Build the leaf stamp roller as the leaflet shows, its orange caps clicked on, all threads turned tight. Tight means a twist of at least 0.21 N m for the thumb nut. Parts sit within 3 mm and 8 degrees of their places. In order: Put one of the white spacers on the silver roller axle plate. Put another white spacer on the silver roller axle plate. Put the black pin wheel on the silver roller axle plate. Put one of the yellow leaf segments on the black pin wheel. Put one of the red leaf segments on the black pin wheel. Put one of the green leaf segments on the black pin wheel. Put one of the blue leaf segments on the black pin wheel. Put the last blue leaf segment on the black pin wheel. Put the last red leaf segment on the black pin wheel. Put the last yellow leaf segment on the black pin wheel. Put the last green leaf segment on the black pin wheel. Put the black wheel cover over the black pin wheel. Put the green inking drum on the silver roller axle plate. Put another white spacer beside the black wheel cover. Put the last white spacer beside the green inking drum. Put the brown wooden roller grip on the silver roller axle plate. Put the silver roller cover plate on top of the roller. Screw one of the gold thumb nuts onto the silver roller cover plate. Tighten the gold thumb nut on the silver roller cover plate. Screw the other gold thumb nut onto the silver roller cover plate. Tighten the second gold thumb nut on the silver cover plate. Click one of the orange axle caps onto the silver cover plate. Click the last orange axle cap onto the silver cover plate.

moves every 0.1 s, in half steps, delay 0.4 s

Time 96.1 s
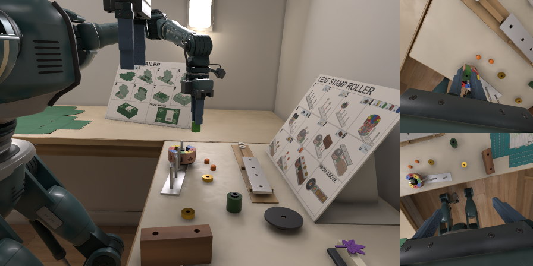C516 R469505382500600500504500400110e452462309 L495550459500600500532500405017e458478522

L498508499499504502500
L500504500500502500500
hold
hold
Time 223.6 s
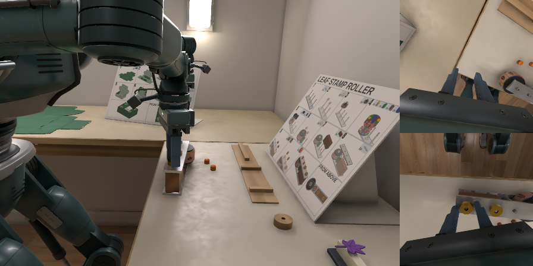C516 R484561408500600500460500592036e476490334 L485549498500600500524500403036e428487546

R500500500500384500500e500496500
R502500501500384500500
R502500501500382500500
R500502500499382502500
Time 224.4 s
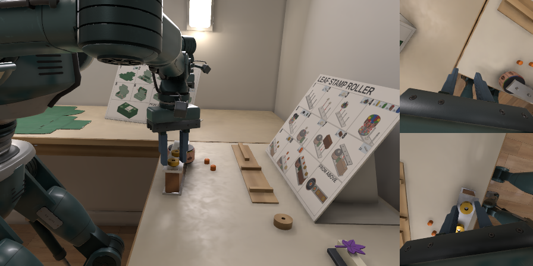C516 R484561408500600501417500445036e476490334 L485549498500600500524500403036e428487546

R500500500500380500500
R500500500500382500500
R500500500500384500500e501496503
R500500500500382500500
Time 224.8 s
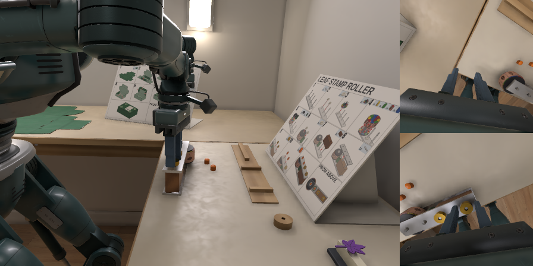C516 R484561408500600500488500401036e476489334 L485549498500600500524500403036e428487546

R500500500500392500500
R500500500498430499500
R500500500498474499500
hold
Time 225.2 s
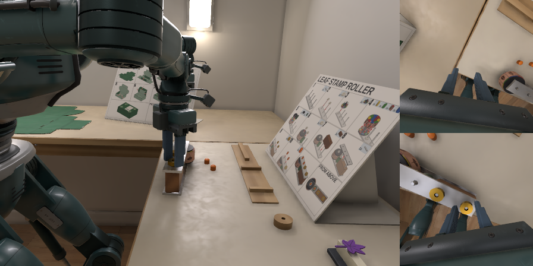C516 R484561408500600501569501428036e476490334 L485549498500600500524500403036e428487546

R500500500
R500500500500504500464
R500500500500518500500
R500500500500538500500
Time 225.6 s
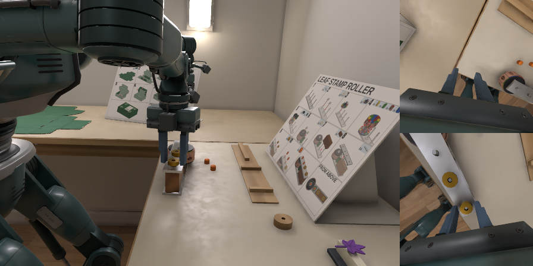C516 R484561408500600500596500473036e476490334 L485549498500600500524500403036e428487546

R500500500500568500500
R500500500500594500500e500498500
R500500500500606500500
R500500500501610498500
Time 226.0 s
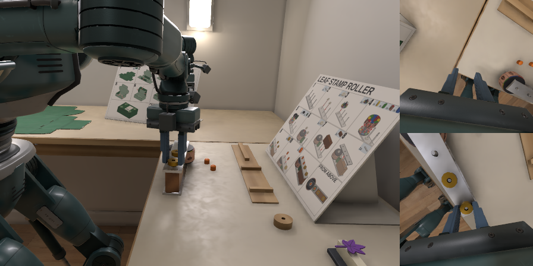C516 R484561408500600500595500467027e476490334 L485549498500600500524500403036e428487546

R500500500501610498500e499498497
R500500500500608500500
R500500500502608501500
R500500500501608498500e498494499
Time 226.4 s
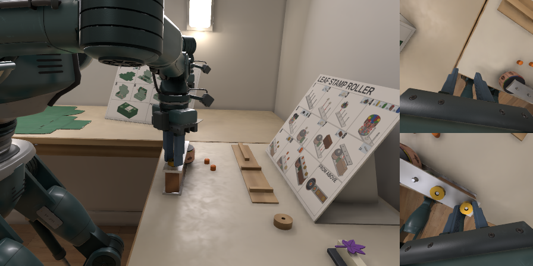C516 R484561408500600500558500419027e476490334 L485549498500600500524500403036e428487546

R500500500501610498500
R500500500500608500500
R500500500502610501500
R500500500501610498500
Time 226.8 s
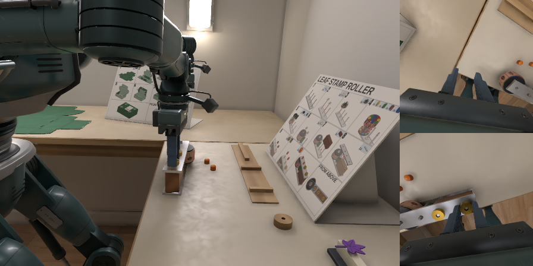C516 R484561408500600500481500402026e476490334 L485549498500600500524500403036e428486546

R500500500501610498500
R500500500501608498500
R500500500501608498500e500494500
R500500500500608500500
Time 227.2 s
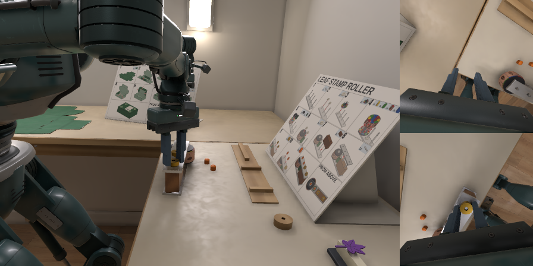C516 R484561408500600500416500446026e476490334 L485549498500600500524500403036e428488546

R500500500500610500500
R500500500500610500500
R500500500500610500500
R500500500500610500500
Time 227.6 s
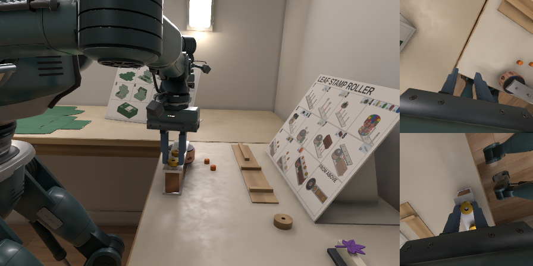C516 R484561408500600501403500523026e476490334 L485549498500600500524500403036e428487546

R500500500500610500500e501494503
R500500500498608499500
R500500500498610499500
R500500500500608500500
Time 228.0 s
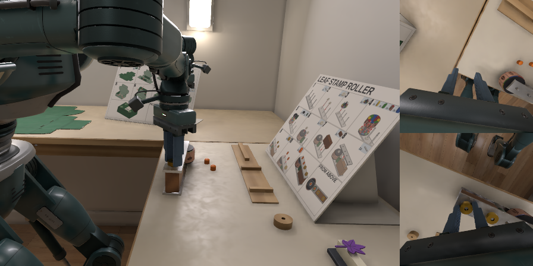C516 R484561408500600501450499586026e476490334 L485549498500600500524500403036e428487546

R500500500500610500500
R500500500500608500500
R500500500500610500500e500496500
R500500500500602500500
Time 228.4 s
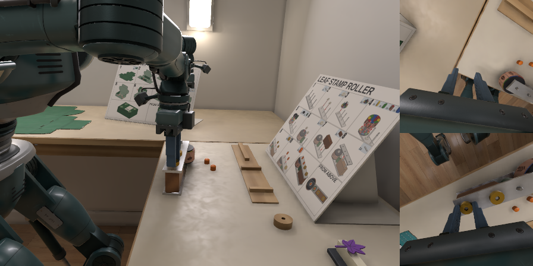C516 R484561408500600500528500596026e476489334 L485549498500600500524500403036e428487546

R500500500500564500500
hold
R500500500500504500500
hold
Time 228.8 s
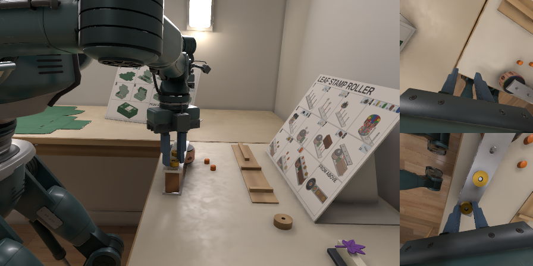C516 R484561408500600500589500546026e476490334 L485549498500600500524500403036e428487546

R500500500500498500510
R500500500500484500509
R500500500500466500500
R500498500500434500500
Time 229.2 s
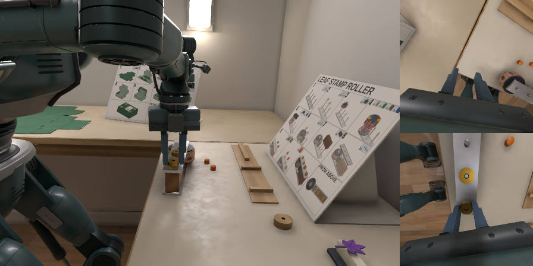C516 R484561408500600500598500519026e476489334 L485549498500600500524500403036e428487546

R500498500500406500500
R500500500500392500500e500496500
R500500500500388500500
R500500500500390500500
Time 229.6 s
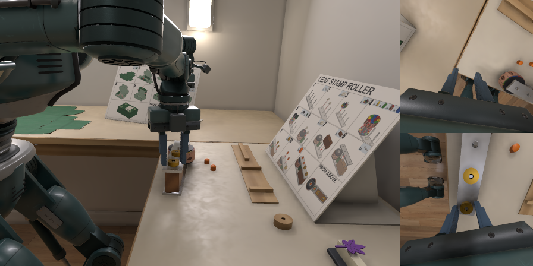C516 R484561408500600500593500536035e476490334 L485549498500600500524500403036e428487546

R500500500500392500500
R500500500500388500500
R500500500500390500500e499492502
R500500500500392500500
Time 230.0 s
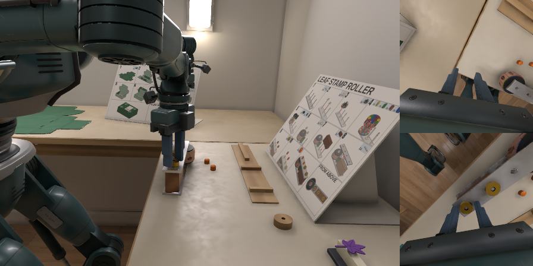C516 R484561408500600500540500592035e476489334 L485549498500600500524500403036e428487546

R500498500500390500500
R501498498500388500500
R500500500500390500500
R500500500500390500500
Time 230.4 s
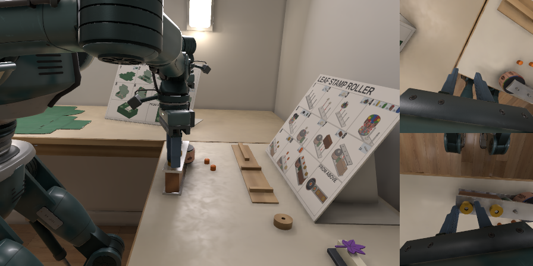C516 R484561408500600500461500592035e476489334 L485550498500600500524500403036e428487546

R500500500500390500500e500494500
R500500500499390502500
R500500500500390500500
R500500500500390500500
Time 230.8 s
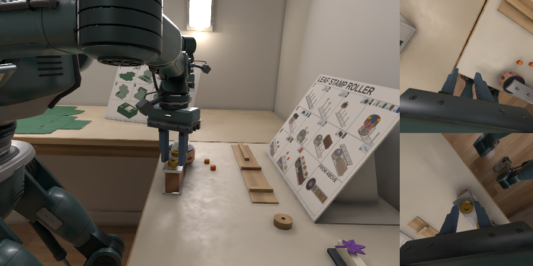C516 R484561408500600501406500534035e476490334 L485549498500600500524500403036e428488546

R500500500500396500500
R500500500500436500500
R500500500500476500500
hold
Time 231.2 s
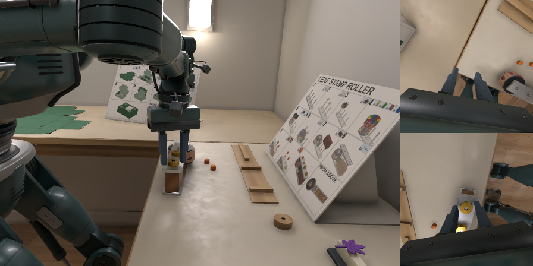C516 R484561408500600501411500455035e476489334 L485549498500600500524500403036e428487546

hold
R500500500500504500465
R500500500500518500500
R500500500500536500500
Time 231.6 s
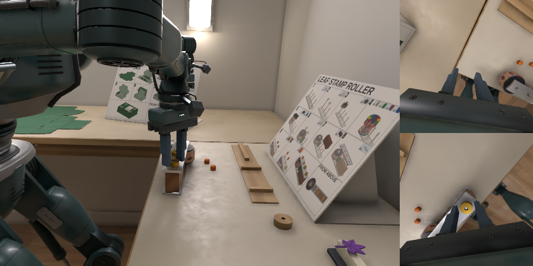C516 R484561408500600501435501424035e476490334 L485549498500600500524500403036e428487546

R500500500500562500500
R500504500500582500500
R500510500500592500500
R500514500500594500500
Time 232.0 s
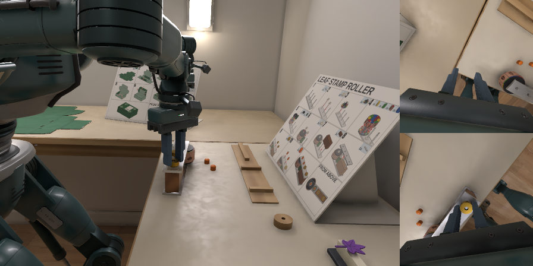C516 R484561408500600501428500430025e476490334 L485549498500600500524500403036e428487546

R500516500500594500500
R500514500500594500500
R500512500500594500500
R500512500500594500500
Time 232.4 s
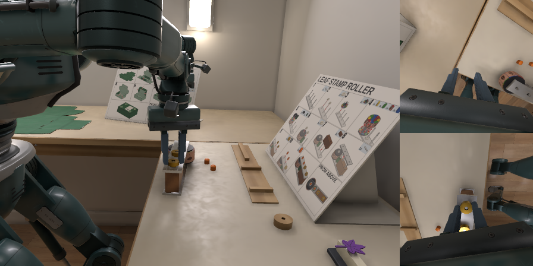C516 R484561408500600500401500483025e476490334 L485549498500600500524500403036e428487546

R500512500500594500500
R500512500500592500500
R500512500500582500500
R500512500500560500500
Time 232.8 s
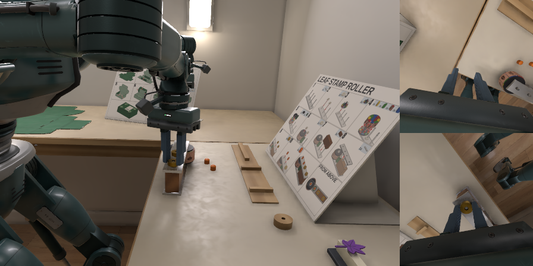C516 R484561408500600500414500551025e476491334 L485549498500600500524500403036e428487546

R500512500500546500500
R500512500500540500500
R500512500500538500500
R500512500500538500500
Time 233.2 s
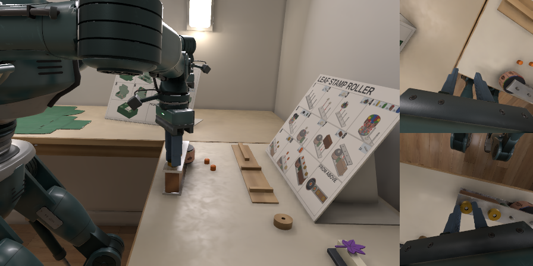C516 R484561408500600500460500592025e476492334 L485549498500600500524500403036e428487546

R500512500500538500500
R500512500500538500500
R500512500500538500500
R500512500500538500500
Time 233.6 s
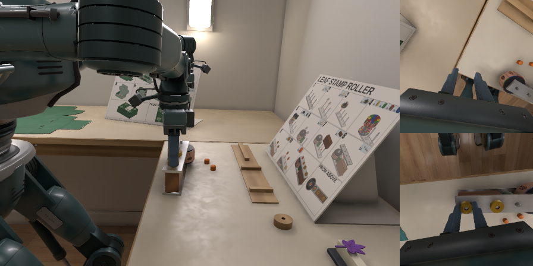C516 R484561408500600500489500599025e476493334 L485549498500600500524500403036e428487546

R500512500500538500500
R500512500500538500500
R500512500500540500500
R500514500500540500500
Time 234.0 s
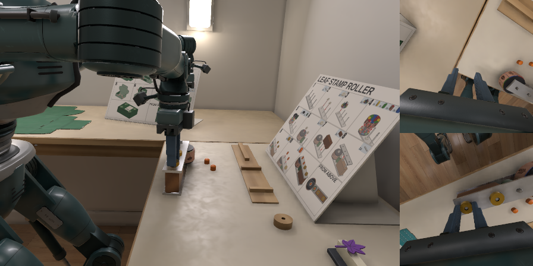C516 R484561408500600500518500598025e476493334 L485549498500600500524500403036e428487546

R500512500500538500500
R500512500502540501500
R500514500502534501500
R500500500500488500500
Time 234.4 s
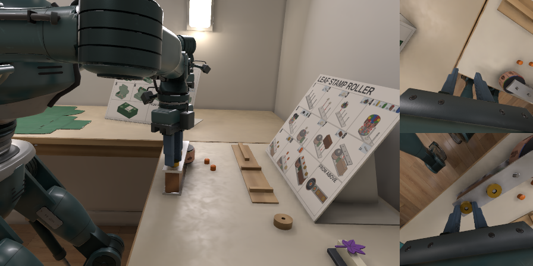C516 R484561408500600500545500589025e476494334 L485549498500600500524500403036e428487546

hold
hold
R500500500
hold
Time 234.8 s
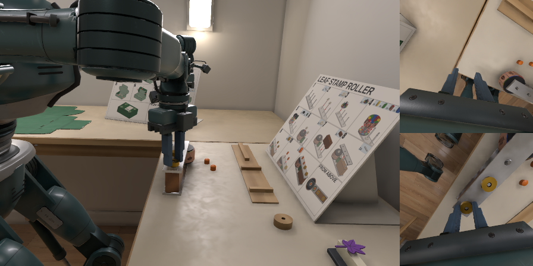C516 R484561408500600501564499577025e476494333 L485549498500600500524500403036e428487546

R500500500500498500511
hold
hold
hold
R500496500
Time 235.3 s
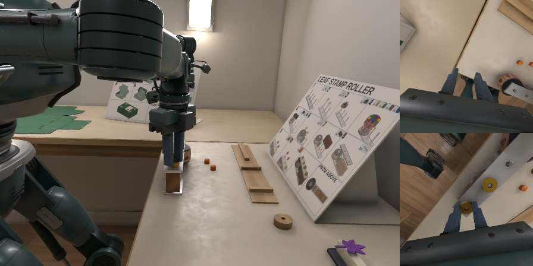C516 R484561408500600500556500583025e476494333 L485549498500600500524500403036e428487546

R500482500
R508470510
R528464533500502500500
R547470559
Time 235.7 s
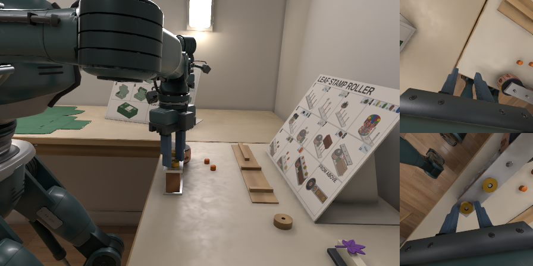C516 R484561408500600500556500583036e476494333 L485549498500600500524500403036e428487546

R561484575498502499500
R568498585500504500500
R569510588500504500500
R566522581
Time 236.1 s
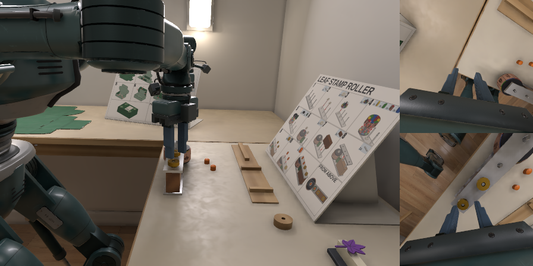C516 R487555411500600500556500583036e477492336 L485549498500600500524500403036e428487546

R556540567500502500500
R541548550
R524542528501502498500
R512530511
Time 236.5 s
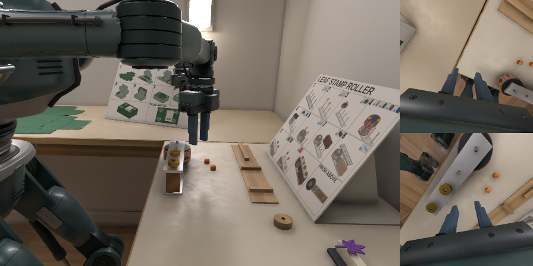C516 R500554429500600500558500581036e481492356 L485549498500600500524500403036e428487546

hold
hold
R500500500
hold
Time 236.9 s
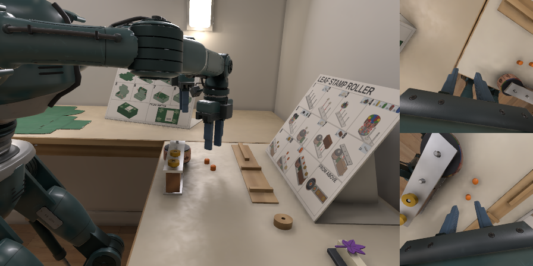C516 R509562440499600499559501581036e480498371 L485549498500600500524500403036e428487546

R500504500500500500488
R500514500
R500528500
R500540500
R500544500
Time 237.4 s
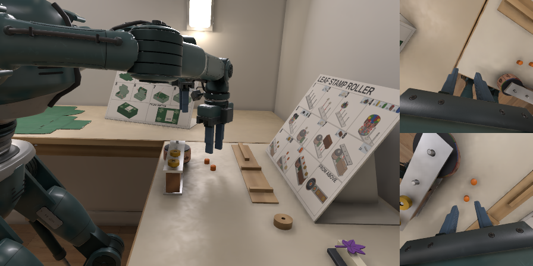C516 R509564440500600500559500581036e480499372 L485549498500600500524500403036e428487546

R499540502
R500532500
R502524501
R500516500
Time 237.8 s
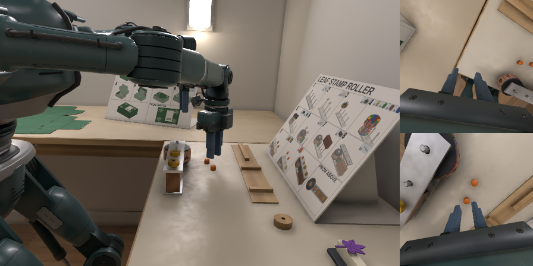C516 R510570440500600500559500581024e479502372 L485549498500600500524500403036e428487546

hold
hold
hold
R500498500500500500476
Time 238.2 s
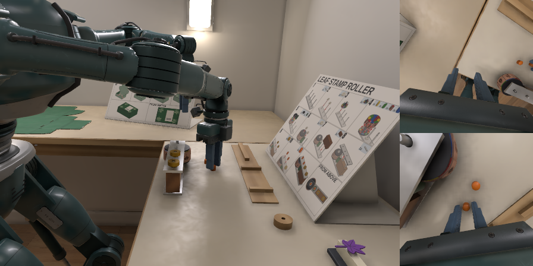C516 R510577440500600500559500581024e479506373 L485549498500600500524500403036e428487546

hold
R500500500
hold
R500496500
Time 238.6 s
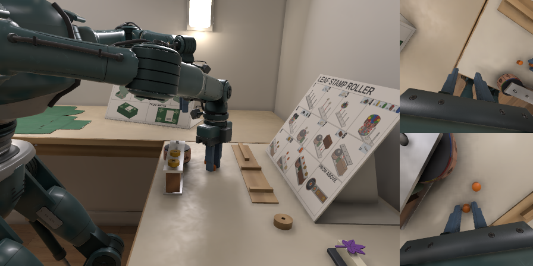C516 R509578440500600500559500581024e479506373 L485549498500600500524500403036e428487546

R500484500
R500464500
R500438500500498500500
R493418500500496500500
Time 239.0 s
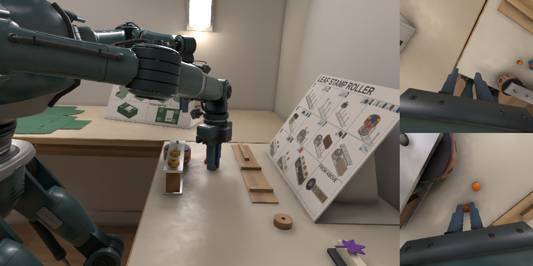C516 R509577440500600500559500581015e479506373 L485549498500600500524500403036e428487546

R475410498500492500500
R450420495500490500500
R422448493500488500500
R405484491499490502500
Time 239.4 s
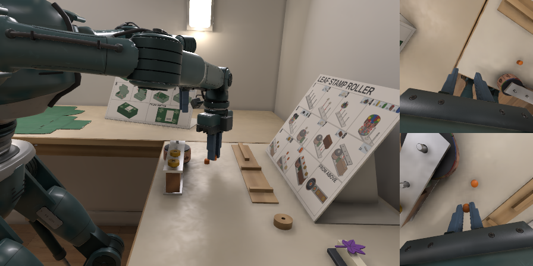C516 R509567440500600500558500581015e479502372 L485549498500600500524500403036e428487546

R407508490499492502500
R425518493499492502500
R452518496
R477514499500498500500
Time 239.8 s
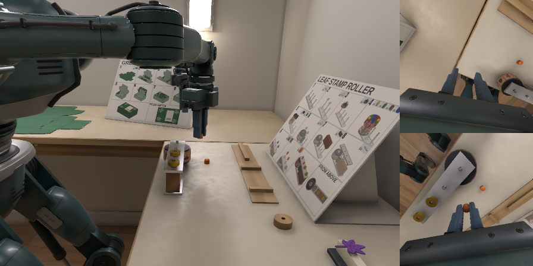C516 R497553439501600500552499585015e480493366 L485549498500600500524500403036e428487546

R488510499
hold
hold
R500500500
